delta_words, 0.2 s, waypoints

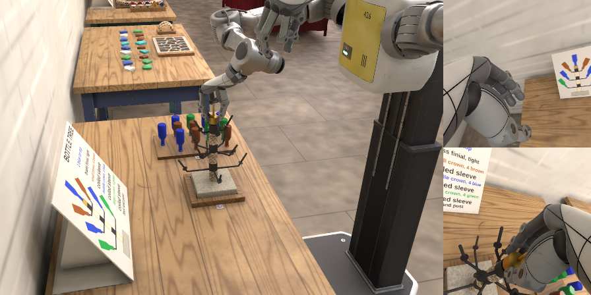R -19 549 1192, -1 100 -1, -89 0 45, 18, tips 15 30 134, 26 63 135, 7 66 136, -11 46 60. L 111 232 833, -10 99 13, 79 0 62, 39, tips 14 -23 134, 26 -78 136, 7 -78 136, -11 -43 71. Base. Camera 1577, 1 48 88, 100 -1 0

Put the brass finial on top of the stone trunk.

R right 3 near 2 cw 21 tipright 1 open 1t500499500i500501499m500501500r500499501 L right 1 near 2 tipaway 0 open 1t500501500r500499500 B500499500
